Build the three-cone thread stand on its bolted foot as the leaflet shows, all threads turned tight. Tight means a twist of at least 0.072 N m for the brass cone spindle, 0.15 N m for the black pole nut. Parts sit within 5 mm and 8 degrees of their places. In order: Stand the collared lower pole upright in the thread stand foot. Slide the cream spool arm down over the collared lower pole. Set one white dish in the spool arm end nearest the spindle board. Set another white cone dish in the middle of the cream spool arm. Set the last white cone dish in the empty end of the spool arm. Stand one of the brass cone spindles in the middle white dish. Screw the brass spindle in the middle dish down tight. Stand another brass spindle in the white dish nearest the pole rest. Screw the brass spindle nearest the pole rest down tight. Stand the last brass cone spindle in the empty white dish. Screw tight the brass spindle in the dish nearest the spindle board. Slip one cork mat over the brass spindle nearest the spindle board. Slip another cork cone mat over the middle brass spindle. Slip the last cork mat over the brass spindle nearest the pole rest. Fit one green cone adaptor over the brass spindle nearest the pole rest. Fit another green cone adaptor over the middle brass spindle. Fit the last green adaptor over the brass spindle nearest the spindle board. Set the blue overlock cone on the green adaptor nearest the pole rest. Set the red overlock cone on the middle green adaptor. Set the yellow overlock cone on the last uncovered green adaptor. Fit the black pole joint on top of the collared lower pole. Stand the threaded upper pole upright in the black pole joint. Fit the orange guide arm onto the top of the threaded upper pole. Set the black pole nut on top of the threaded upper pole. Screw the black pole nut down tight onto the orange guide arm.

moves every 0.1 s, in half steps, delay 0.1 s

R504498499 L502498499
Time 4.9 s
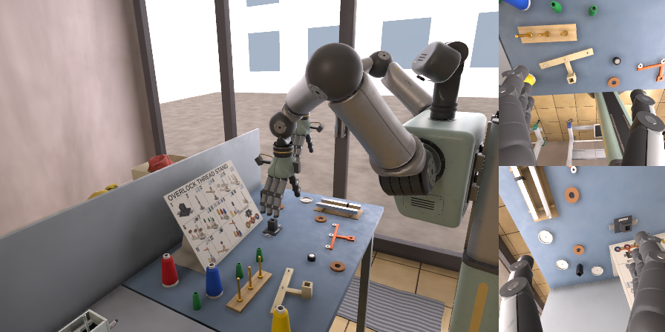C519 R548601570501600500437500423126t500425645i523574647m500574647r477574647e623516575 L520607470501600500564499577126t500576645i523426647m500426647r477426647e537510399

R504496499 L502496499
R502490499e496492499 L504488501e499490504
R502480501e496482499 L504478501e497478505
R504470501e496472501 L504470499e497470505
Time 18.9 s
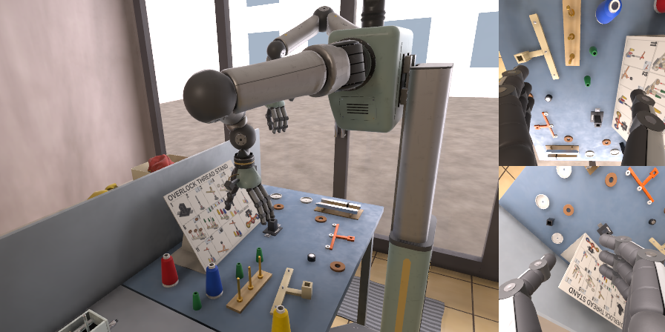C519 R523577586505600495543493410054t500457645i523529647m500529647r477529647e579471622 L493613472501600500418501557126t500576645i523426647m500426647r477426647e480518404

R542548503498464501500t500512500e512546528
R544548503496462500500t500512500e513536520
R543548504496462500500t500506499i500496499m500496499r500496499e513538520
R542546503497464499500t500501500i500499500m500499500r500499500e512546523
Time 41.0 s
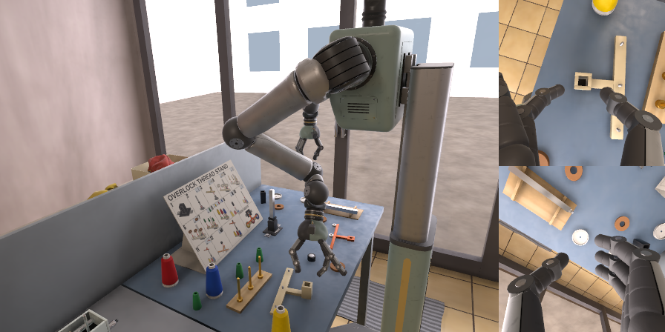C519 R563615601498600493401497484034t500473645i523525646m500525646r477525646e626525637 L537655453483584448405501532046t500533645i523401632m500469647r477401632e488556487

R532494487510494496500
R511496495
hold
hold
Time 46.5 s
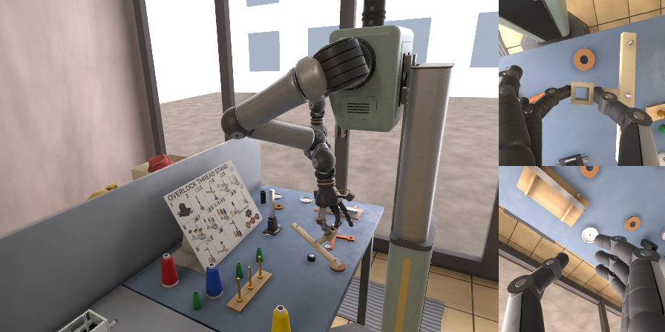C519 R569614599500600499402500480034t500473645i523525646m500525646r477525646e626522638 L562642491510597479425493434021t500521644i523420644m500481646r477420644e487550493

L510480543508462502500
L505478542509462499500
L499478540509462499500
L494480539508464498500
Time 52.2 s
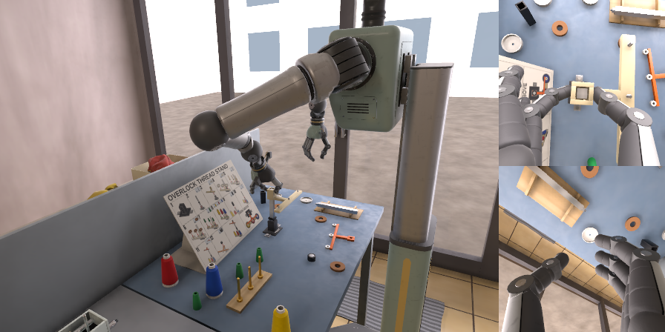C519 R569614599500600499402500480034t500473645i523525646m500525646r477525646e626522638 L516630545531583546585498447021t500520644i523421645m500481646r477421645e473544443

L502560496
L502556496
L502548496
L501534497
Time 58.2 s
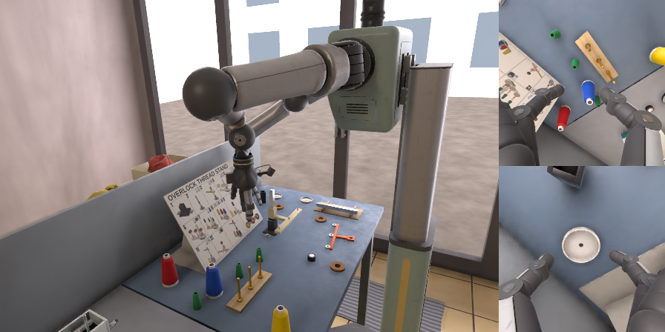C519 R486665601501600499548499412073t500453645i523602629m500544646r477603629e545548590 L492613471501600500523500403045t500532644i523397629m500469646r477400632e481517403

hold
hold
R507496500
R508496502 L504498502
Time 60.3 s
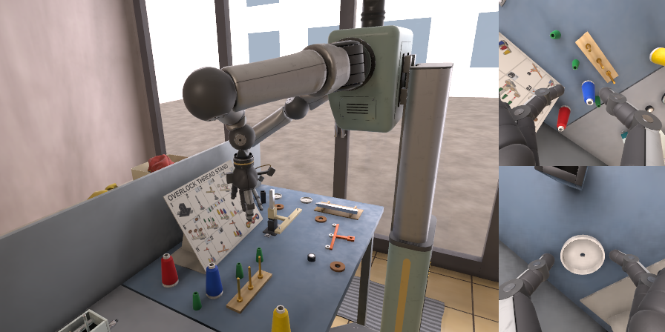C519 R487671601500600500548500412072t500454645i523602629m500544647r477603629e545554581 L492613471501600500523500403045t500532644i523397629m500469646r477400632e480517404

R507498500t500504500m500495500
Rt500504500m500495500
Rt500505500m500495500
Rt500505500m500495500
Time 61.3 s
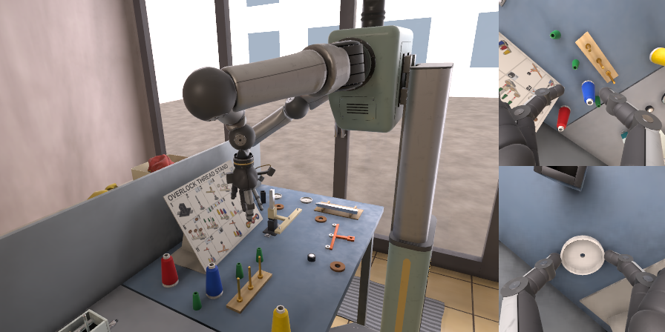C519 R487671601500600500548500412055t500464645i523602629m500537647r477602629e545554582 L492613471501600500523500403045t500532644i523397629m500469646r477400632e480517404

Rt500513497i500494505m500479495r500494505
R508484502t500514497i500494505m500478495r500494505
R509454504i500494505r500494505
R514424510i500493505r500493505
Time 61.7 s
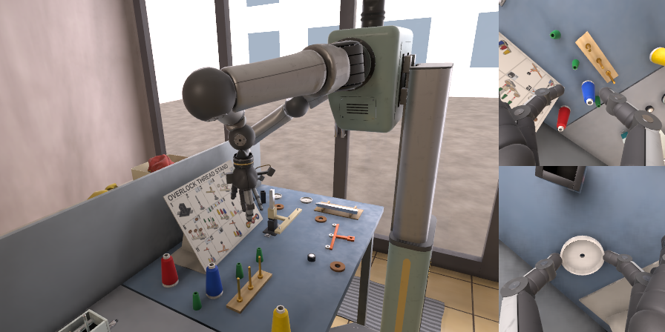C519 R487669601500600500548500412052t500465645i523596634m500535646r477596635e545553585 L492614471501600500523500403045t500532644i523397629m500469646r477400632e480517404

R528406523i500493505r500493505 L504498502
R546410521i500493504r500493504
R571430501i500493504r500493504
R591458477i500493504r500494503e569468575
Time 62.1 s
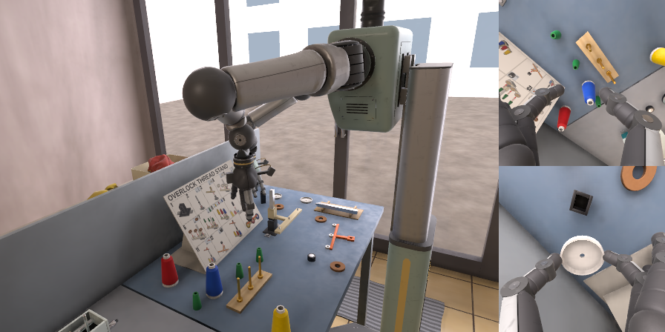C519 R494651606499600500548501412052t500465645i523588640m500535646r477588640e555539609 L492613472501600500523500403045t500532644i523397629m500469646r477400632e480517404

R602480460i500493504r500494503e567482560
R602494451i500493503r500494503e562494544
R604500448
R601500447
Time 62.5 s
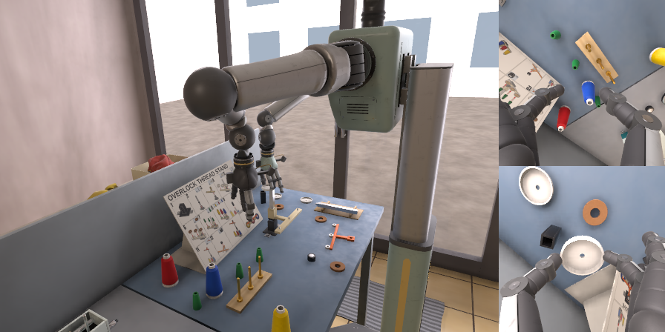C519 R516647597499600500548501412052t500465645i523580644m500535646r477581644e570534624 L492613472501600500523500403045t500532644i523397629m500469646r477400632e481517404

R597500445
R592500439
R584500427e521516504
R570500415e498518492
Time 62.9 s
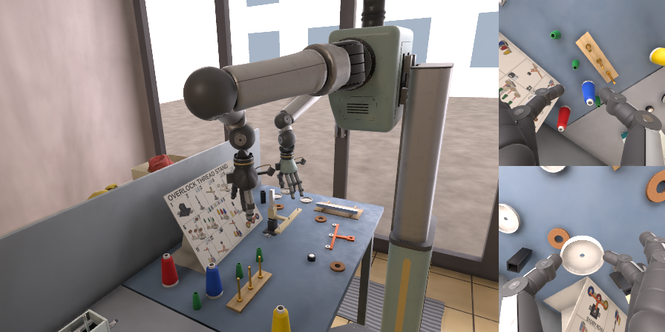C519 R536647584499600500548500412052t500465645i523578644m500535646r477579645e581536629 L492613472501600500523500403045t500532644i523397629m500469646r477400632e481517404

R546500403e470524478
R519500394e445532461
R496500390e426534445
R474498394
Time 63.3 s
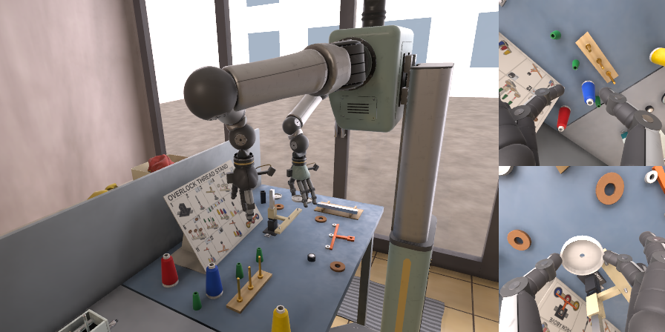C519 R544647563500600500548500412052t500465645i523578644m500535646r477579645e576542624 L492613472501600500523500403045t500532644i523397629m500469646r477400632e480517404

R459498396
R451498401
R446498404e421508414
R446498404e418490409
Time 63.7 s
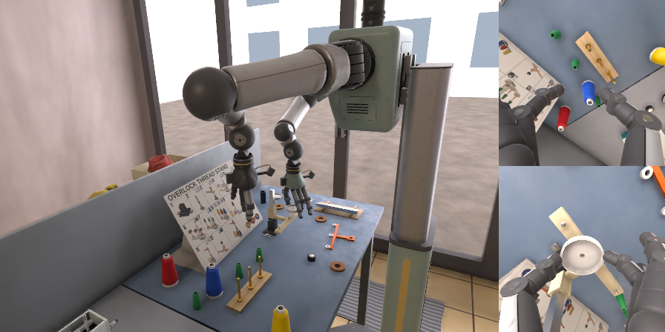C519 R534647540500600500548500412052t500465645i523578644m500535646r477579645e559548608 L492614471501600500523500403045t500532644i523397629m500469646r477400632e480517404

R445498407e429490408
R449498414e448500412
R459498429e466504429
R472498451
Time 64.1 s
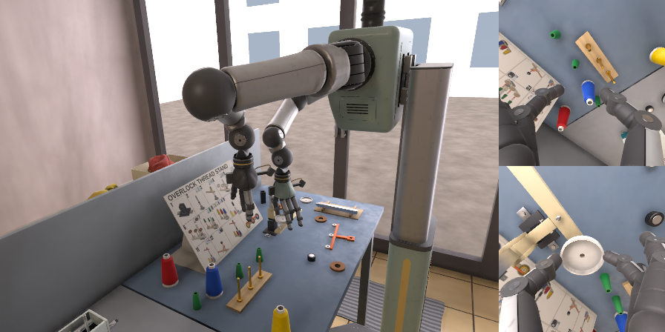C519 R522647521500600500548500412052t500465645i523578644m500535646r477579645e544547588 L492614471501600500523500403045t500532644i523397629m500469646r477400632e480517404

R489498479
hold
R504498502
hold
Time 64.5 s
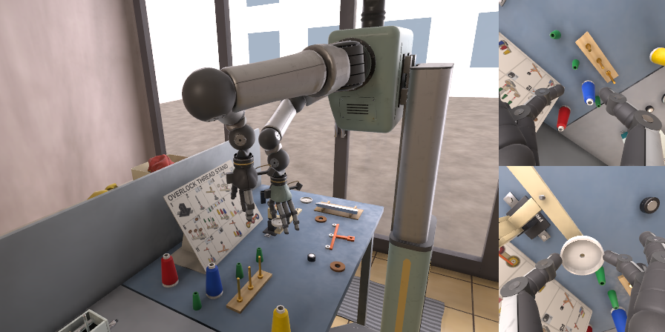C519 R520647516500600500548500412052t500465645i523578644m500535646r477579645e541548581 L492614472501600500523500403045t500532644i523397629m500469646r477400632e480517404

hold
hold
R500500500
R499500503
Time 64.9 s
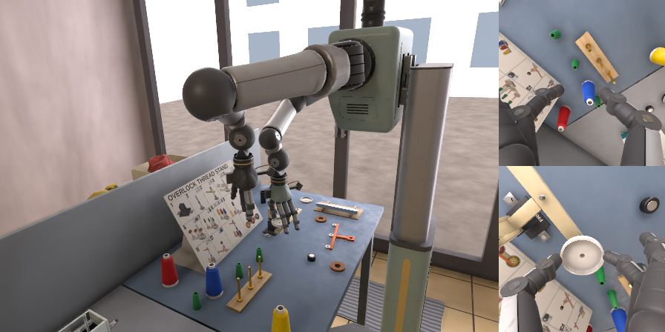C519 R520647516500600500548500412052t500465645i523578644m500535646r477579645e541548581 L492614471501600500523500403045t500532644i523397629m500469646r477400632e480517404

hold
hold
hold
R503500501
R504504502499500503500
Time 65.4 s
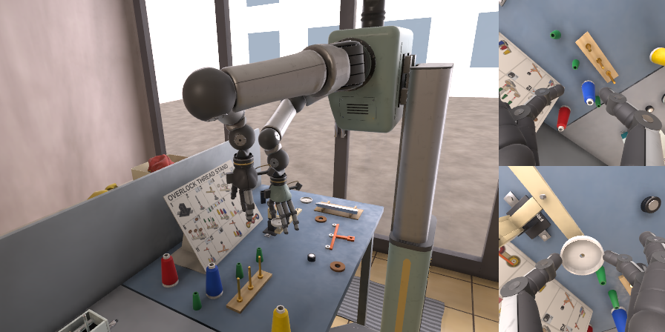C519 R519647517500600500548500412052t500465645i523578644m500535646r477579645e541548581 L492614472501600500523500403045t500532644i523397629m500469646r477400632e480517404

R506508501
R507510503501500502500
R505510504
R504510502
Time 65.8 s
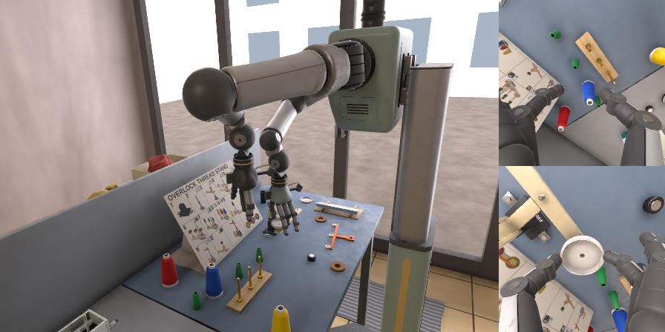C519 R520649517499600500548501412052t500465645i523578644m500535646r477579645e542549581 L492614472501600500523500403045t500532644i523397629m500469646r477400632e480517404

R503510501
R502510499
R502510499
R503510501
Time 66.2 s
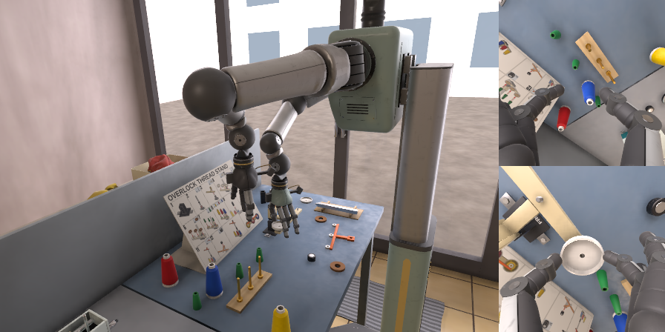C519 R520652517499600500548501412052t500465645i523578644m500535646r477579645e542550581 L492614471501600500523500403045t500532644i523397629m500469646r477400632e480517404

R503508501
hold
hold
Rt500512498i500499501m500481496r500499500
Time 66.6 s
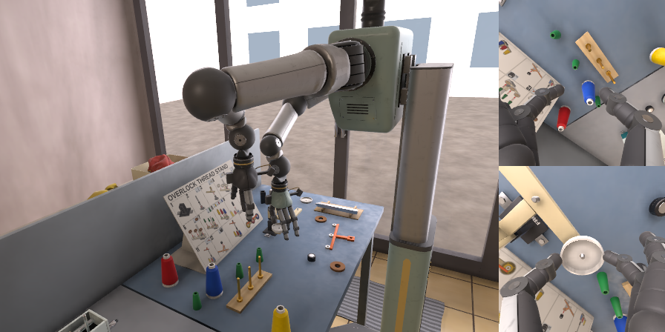C519 R520653517499600500548501412052t500465645i523578644m500535646r477579645e542551580 L492614471501600500523500403045t500532644i523397629m500469646r477400632e480517404

Rt500505499m500491499
Rt500499500i500500499m500500501r500501500
Ri500500499m500501500r500501500
Rt500499500
Ri500501500m500500499
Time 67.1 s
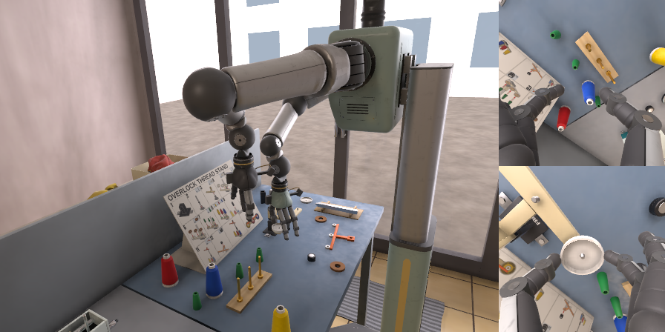C519 R520653517499600500548501412056t500463645i523577644m500537647r477579645e542551580 L492614471501600500523500403045t500532644i523397629m500469646r477400632e480517404

Rt500498500i500502500m500501500r500501499
R503492501t500493500i500506498m500505500r500505497
R504466502t500490500i500514492m500509500r500514492
R507436507t500492500i500516490m500507500r500514492e482452516
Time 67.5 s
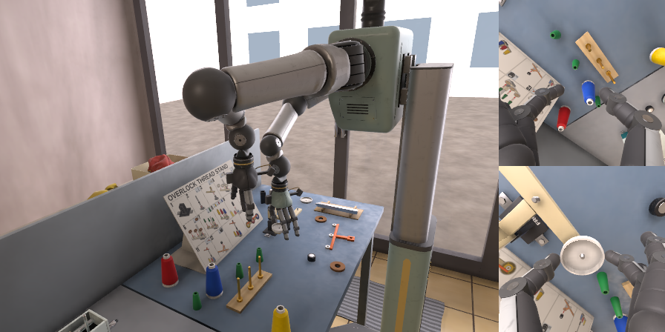C519 R520653517499600500548501412059t500461645i523581644m500538646r477580644e542551580 L492614471501600500523500403045t500532644i523397629m500469646r477400632e480517404

R521424527500498500500i500516490m500503500r500513491e485436537
R539434551500496500500t500498500i500511492r500511492e509456560
R550464573500494500500i500507495r500509493e533482581
R559494588500494500500e548492586
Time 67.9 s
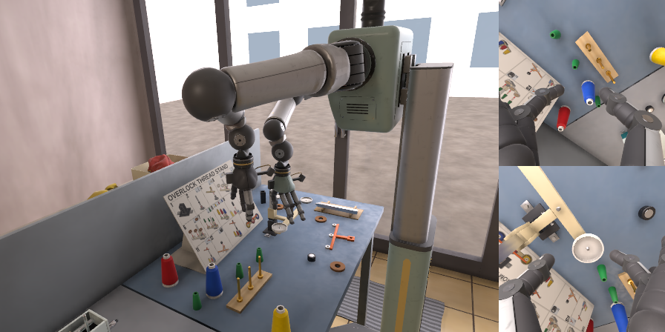C519 R524639522498600500549501413073t500454645i523599632m500544646r477597634e541541589 L492614471501600501523500403045t500532644i523397629m500469646r477400632e480517404

R561508592499494498500i500502498
R559510593501494497500
R557510592502494499500
R552510592500492500500
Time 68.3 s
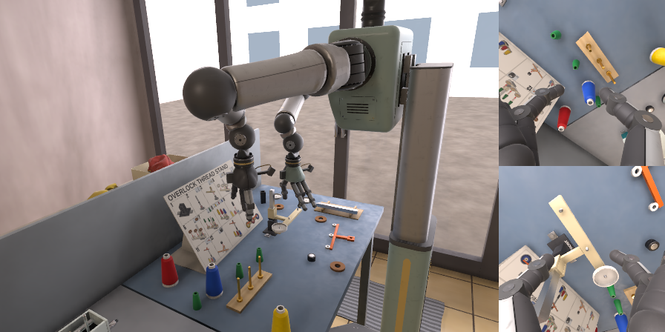C519 R536639542499600500553500415073t500454645i523602630m500544646r477602629e554539608 L492613472501600500523500403045t500532644i523397629m500469646r477400632e480517404

R544510598500492500500
R533510604500494500500
R520512605500494500500e580472557
R507512606499492498500e569470544
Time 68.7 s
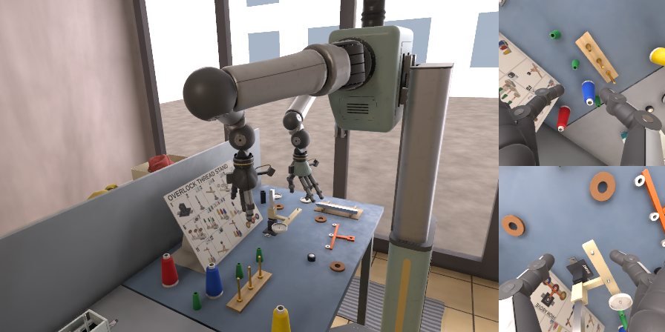C519 R545642563499600500558500418073t500454645i523602629m500544646r477602629e572536624 L492614471501600500523500403045t500532644i523397629m500469646r477400632e481517404

R492510606499492498500e559472534
R482510605500494500500e545476524
R470510603502494499500
R460508600502492499500
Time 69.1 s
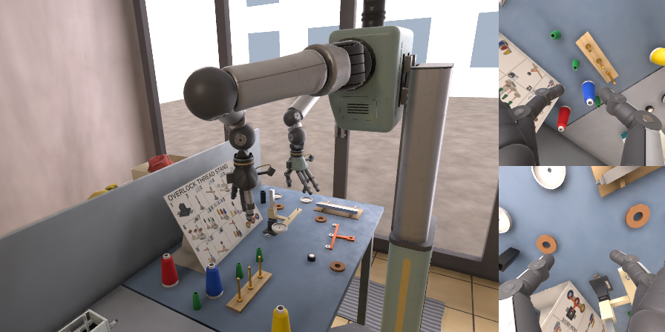C519 R544644586500600499562499421073t500454645i523602629m500544646r477602629e585530632 L492614472501600500523500403045t500532644i523397629m500469646r477400632e480517404

R453508595500492500500
R451510591500494500500
R451514591501494502500
R453522588501494502500
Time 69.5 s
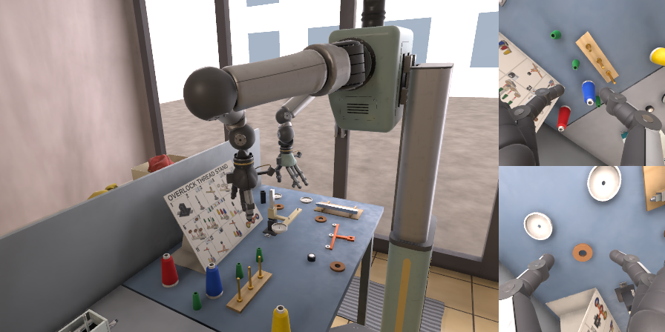C519 R534647608501600499566499425073t500454645i523602629m500544646r477602629e586528633 L492613472501600500523500403045t500532644i523397629m500469646r477400632e480517404

R462546575500496500500
R471568556500496500500e452538468
R484570531
R494558513
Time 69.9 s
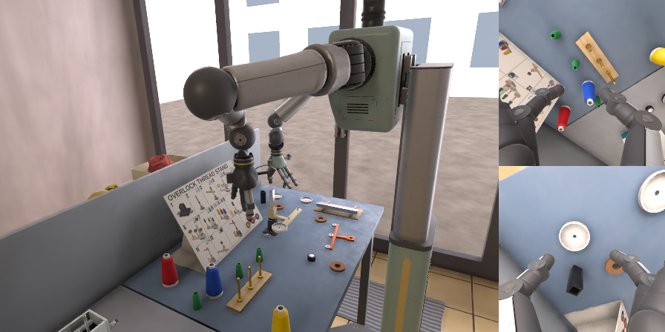C519 R525657624501600499569498428073t500454645i523602629m500544646r477602629e579533629 L492613472501600500523500403045t500532644i523397629m500469646r477400632e480517404

R503534501
R503510498
hold
hold
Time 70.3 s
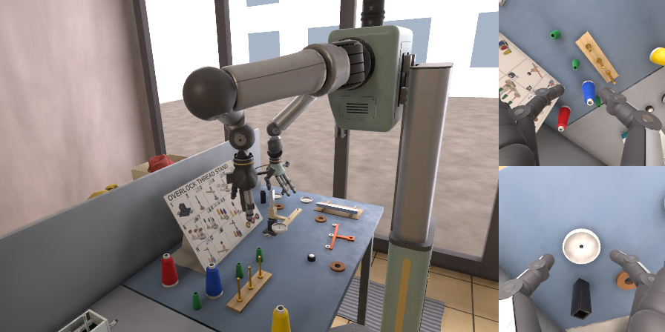C519 R524665626501600499569499428073t500454645i523602629m500544646r477602629e576538625 L492614472501600500523500403045t500532644i523397629m500469646r477400632e481517404

R503512501
R501526502
R502530499
R502524499
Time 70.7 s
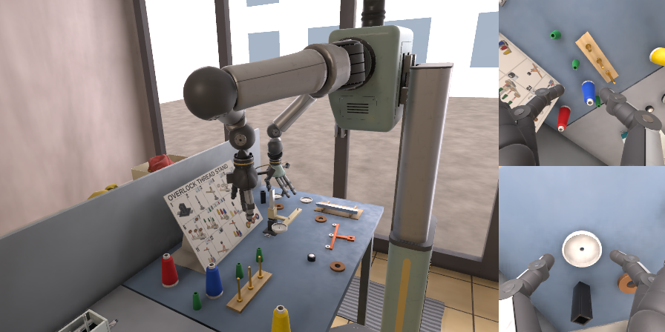C519 R524668626500600499569499428073t500454645i523602629m500544646r477602629e575540624 L492614472501600500523500403045t500532644i523397629m500469646r477400632e480517404

R502512499
hold
hold
Rt500502500m500498500
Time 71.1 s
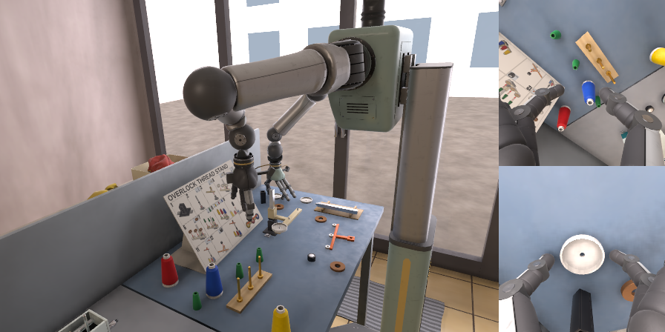C519 R524671626500600499569499428073t500454645i523602629m500544646r477602629e574543622 L492613472501600500523500403045t500532644i523397629m500469646r477400632e480517404

R503498501t500505500m500495500
Rm500495500
Rt500505500m500495500
Rt500505500m500495500
Rt500505500m500495500
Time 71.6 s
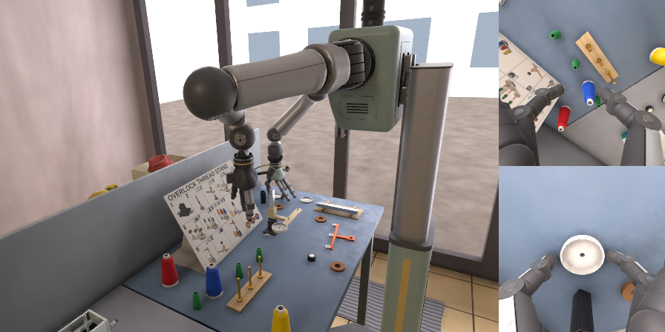C519 R524671626500600499569499428064t500458645i523602629m500540646r477602629e574543622 L492614472501600500523500403045t500532644i523397629m500469646r477400632e480517404

Rt500505500m500495500
Rt500505500m500495500
Rt500500501m500499500
Rt500504499i500499501m500493499
Rt500509498i500495504m500485497r500496503
Rt500514497i500494505m500479495r500493506
